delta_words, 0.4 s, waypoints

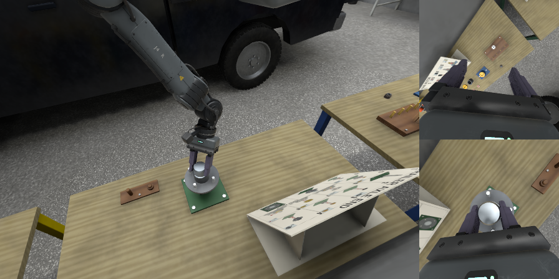R -75 539 358, -21 86 -47, -92 0 40, 45. L 849 61 633, 3 98 -20, -79 14 59, 94. Base. Camera 696, -6 74 67, 100 8 0

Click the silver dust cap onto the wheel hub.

R away 1 tipaway 0 open 26 L right 0 B500500500
